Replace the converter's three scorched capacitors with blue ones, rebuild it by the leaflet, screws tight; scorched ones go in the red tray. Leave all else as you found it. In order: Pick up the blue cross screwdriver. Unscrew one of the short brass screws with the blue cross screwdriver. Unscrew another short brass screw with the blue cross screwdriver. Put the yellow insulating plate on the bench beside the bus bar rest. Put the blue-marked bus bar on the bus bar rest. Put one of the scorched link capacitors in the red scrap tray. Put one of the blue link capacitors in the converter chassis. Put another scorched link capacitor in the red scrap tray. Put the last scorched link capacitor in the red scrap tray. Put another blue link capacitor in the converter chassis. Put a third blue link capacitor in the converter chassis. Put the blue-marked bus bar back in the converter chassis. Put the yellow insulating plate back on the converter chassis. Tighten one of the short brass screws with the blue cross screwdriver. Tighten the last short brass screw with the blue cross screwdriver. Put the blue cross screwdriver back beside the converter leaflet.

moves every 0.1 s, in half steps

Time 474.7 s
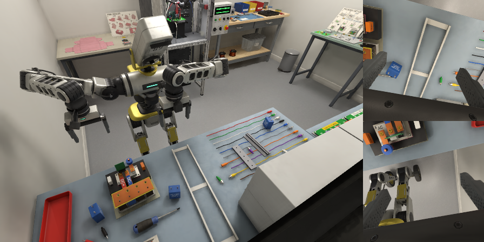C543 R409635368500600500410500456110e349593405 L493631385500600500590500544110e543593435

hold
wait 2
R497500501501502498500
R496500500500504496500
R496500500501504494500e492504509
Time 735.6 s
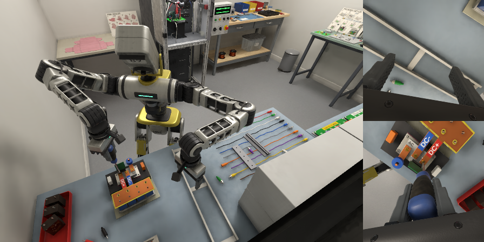C543 R430645350500600500482500402029e377581398 L507662334500600500431500573086e562615380

R500492500500430500500
R500496500500398500500
R500500500500384500500
R500500500500382500500e490522489
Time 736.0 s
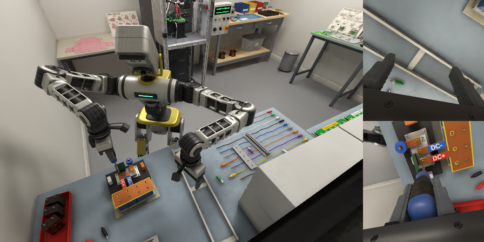C543 R430645350500600500551500414029e375586395 L507662334500600500431500573086e562615380

R500498500500382500500
R500498500500382500500
R500500500500382500500
R500500500500382500500
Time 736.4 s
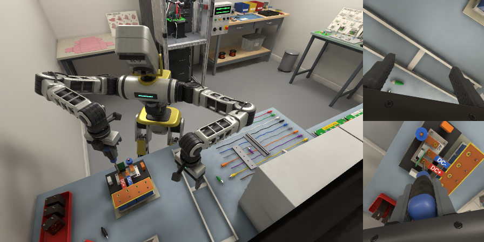C543 R430644350500600500599500487029e372591393 L507662334500600500431500573086e562615380

R500500500500382500500e493520491
R500500500500382500500
R499500502500382500500
R500500500500382500500
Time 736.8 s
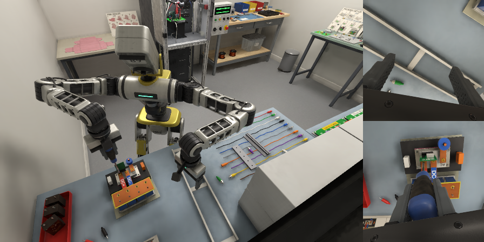C543 R430644350500600500572500569029e371596391 L507662334500600500431500573086e562615380

R500500500500382500500
R500500500500382500500e500516493
R500500500502382501500
R500500500502382501500
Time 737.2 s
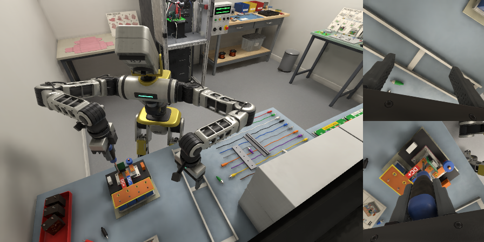C543 R430644350500600500491500600029e371600389 L507662334500600500431500573086e562615380

R500500500500382500500
R500500500500382500500e499514495
R500500500500382500500
R500500500500386500500
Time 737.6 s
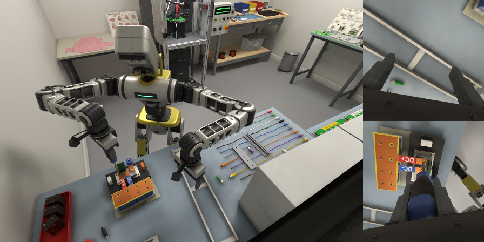C543 R430644350500600500423500564029e370604388 L507661334500600500431500573086e562615380

R500506500500404500500
R500510500502428501500
R500506500502460501500
R500502500500486500500
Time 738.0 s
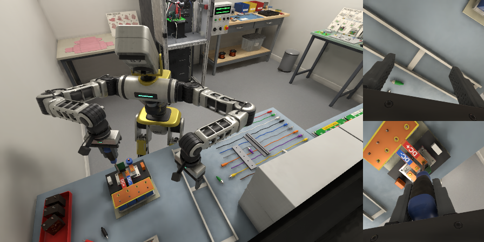C543 R430645350500600500400500503029e370607387 L507662334500600500431500573086e562615380

hold
hold
R500504500500550500500e500488504
R500504500500600500500
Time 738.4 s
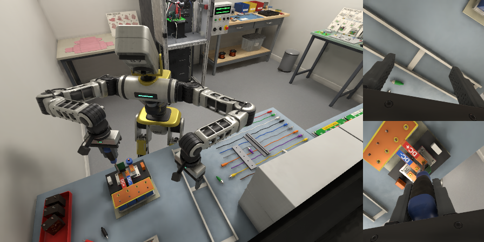C543 R430645350500600500400500506029e370606387 L507662334500600500431500573086e562615380

R500504500500616500500
R500504500500618500500
R500504500500620500500
R500504500500614500500
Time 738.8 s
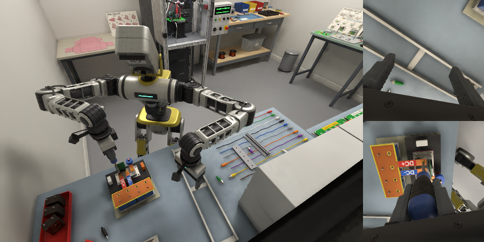C543 R430645350500600500450500586029e370603388 L507662334500600500431500573086e562615380

R500502500500586500500e499484506
R500502500500556500500
R500502500500544500500
R500502500500540500500
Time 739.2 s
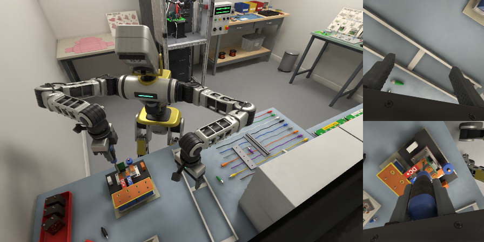C543 R430645350500600500498500600029e370600389 L507662334500600500431500573086e562615380

R500502500500540500500
R500502500500544500500
R500502500500572500500
R500502500500600500500e504478509
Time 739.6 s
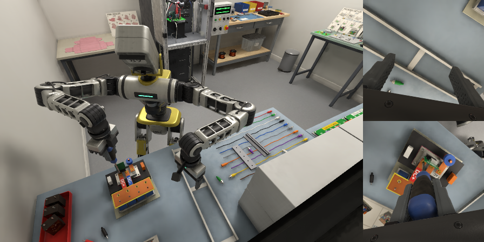C543 R430645350500600500537500593029e370599390 L507662334500600500431500573086e562615380

R502502501500614500500
R503502499500616500500
R501502498500616500500
R501502498500618500500
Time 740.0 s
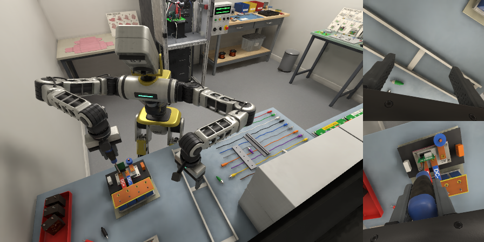C543 R430645350500600500595500532029e372594392 L507662334500600500431500573086e562615380

R500502500500618500500
R500502500500614500500e507474511
R500502500500586500500
R500500500500478500500
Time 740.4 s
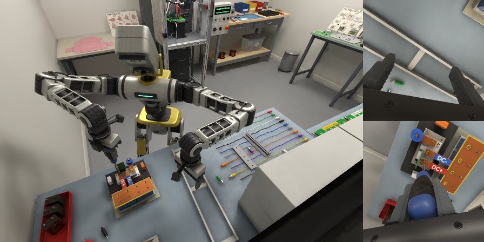C543 R430645350500600500590500456029e373589394 L507662334500600500431500573086e562615380

hold
hold
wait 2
R500496500
R500494500500500500500
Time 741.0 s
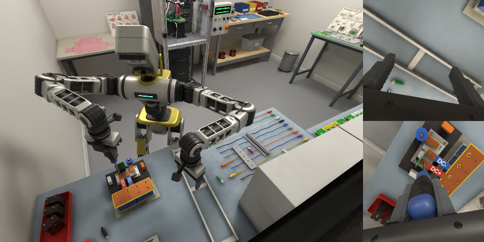C543 R430645350500600500597500477029e372591393 L507662334500600500431500573086e562615380

R500492500500502500500
R500490500500504500500
R500486500
R500486500
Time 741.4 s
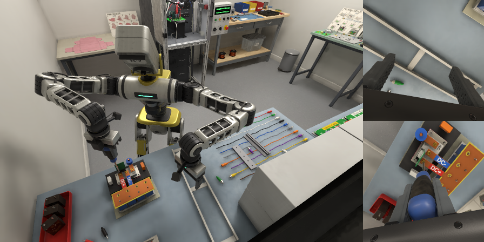C543 R430643350500600500597500475029e373590393 L507662334500600500431500573086e562615380

R500490500
hold
hold
R504500500499488497500 L492494502500506504495
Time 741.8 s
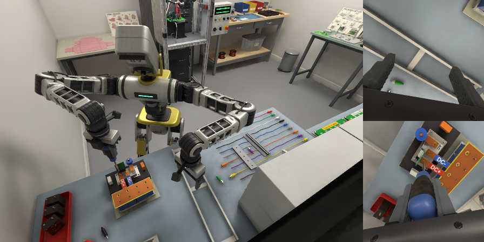C543 R431642350500600500597500476029e373590393 L507661334499600500432500573086e562615380

R509500501499476495500 L482488506501514510489
R514500499496462491500 L469480512502524520500
R520500498496446488500 L459474517501532526495
R523500497494438487500 L451466519498540531500
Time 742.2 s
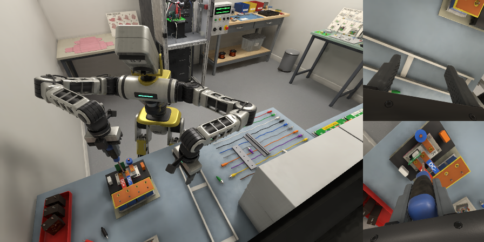C543 R434642350508600499599492510029e371593392 L500657337484599502449490585070e563615381

R524498498490434485500 L446462519497542536495
R526500499489432484500 L444460520493542538500
R526500499486434485500 L444460520491542539495
R524498498485434486500 L445460521486540538500
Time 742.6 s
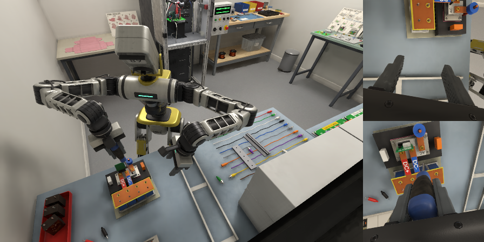C543 R440642350521598497580485558029e369598391 L487648342458590506483485597060e565617382

R524498498483434485500 L445460521485538537500
R526498499480434486500 L450462521484536535500
R524498498478434487500 L455466517485530533500
R524498498476436486500 L467474513487522525500
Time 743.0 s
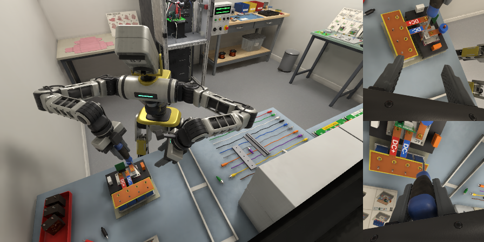C543 R445642349533594495540491591029e367604389 L477640346438578509510497599060e565620382

R524500498475436487500e495520497 L479484508492514516497
R524500498472436488500 L489492503495506509497e502496504
R526498499471438487500 L497498501e504494505
R525498501468440488500
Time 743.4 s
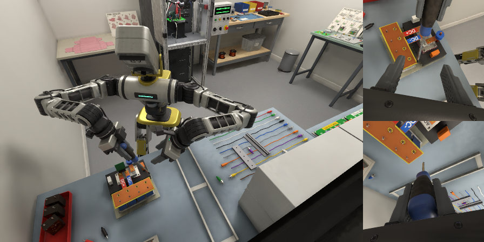C543 R451642349544589493494511599029e366609388 L475638347434575509515501599057e566620382

R523500500467440489500
R523502497465440488500
R524504498462442489500
R522506499460442490500
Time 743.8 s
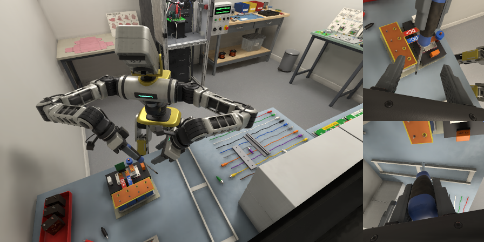C543 R456643349555583492454538580029e365616387 L475638347435575509515501599057e566620382

R522506499460444490500
R522508499460446490500
R521508501457446490500
R519506500457450490500
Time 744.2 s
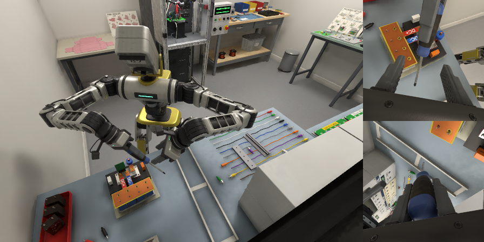C543 R460644348563577491434560545029e365623387 L475638347435575509515500599057e566620382

R517506499459456491500
R514506499468466495500
R510502499479478497500
R504500500490490497500
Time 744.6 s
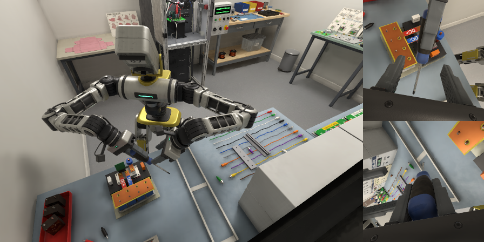C543 R463645348569571490430570511029e365628387 L475638347435575509515500599057e566620382

R502500501497498498500
hold
hold
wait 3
L498500499
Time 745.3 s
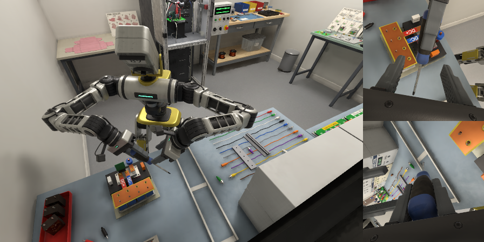C543 R463645348570571490430571509029e365629387 L475638347435575509515500599057e566620382

hold
hold
hold
L495508501
L487516502
